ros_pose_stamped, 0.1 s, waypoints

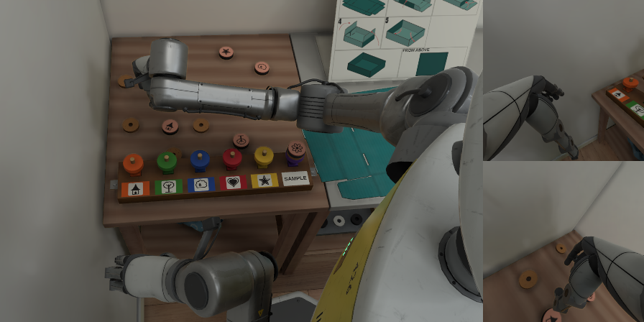R 690 -323 846, 1 11 -99, 83 -56 -6, 34, tips 14 16 125, 16 86 127, 6 47 81, -11 44 71. L 410 46 926, 19 -29 -94, -86 -51 -2, 104, tips 9 10 133, 25 -112 135, 6 -113 135, -11 -113 131. Base. Camera 202 209 1718, 19 -48 -86, -88 -47 7
right_pose: {position: {x: 0.6899, y: -0.3233, z: 0.8455}, orientation: {x: -0.883, y: -0.465, z: -0.029, w: 0.047}}
right_gripper: {position: 0.0341}
right_thumb: {thumb_x: 0.0138, thumb_y: 0.0162, thumb_z: 0.1248}
right_index: {index_x: 0.0160, index_y: 0.0859, index_z: 0.1269}
right_middle: {middle_x: 0.0063, middle_y: 0.0471, middle_z: 0.0805}
right_ring: {ring_x: -0.0108, ring_y: 0.0437, ring_z: 0.0711}
left_pose: {position: {x: 0.4097, y: 0.0462, z: 0.9259}, orientation: {x: 0.855, y: -0.488, z: 0.158, w: 0.079}}
left_gripper: {position: 0.1037}
left_thumb: {thumb_x: 0.0088, thumb_y: 0.0099, thumb_z: 0.1331}
left_index: {index_x: 0.0249, index_y: -0.1124, index_z: 0.1349}
left_middle: {middle_x: 0.0065, middle_y: -0.1126, middle_z: 0.1353}
left_ring: {ring_x: -0.0114, ring_y: -0.1133, ring_z: 0.1313}
base: {forward: 0.0000, left: 0.0000, turn_left: 0.000}

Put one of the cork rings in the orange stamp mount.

right_pose: {position: {x: 0.7604, y: -0.3550, z: 0.8223}, orientation: {x: -0.884, y: -0.464, z: -0.031, w: 0.041}}
right_gripper: {position: 0.0319}
right_thumb: {thumb_x: 0.0140, thumb_y: 0.0185, thumb_z: 0.1247}
right_index: {index_x: 0.0161, index_y: 0.0840, index_z: 0.1270}
right_middle: {middle_x: 0.0063, middle_y: 0.0472, middle_z: 0.0795}
right_ring: {ring_x: -0.0108, ring_y: 0.0437, ring_z: 0.0720}
left_pose: {position: {x: 0.4093, y: 0.0462, z: 0.9263}, orientation: {x: 0.855, y: -0.488, z: 0.158, w: 0.080}}
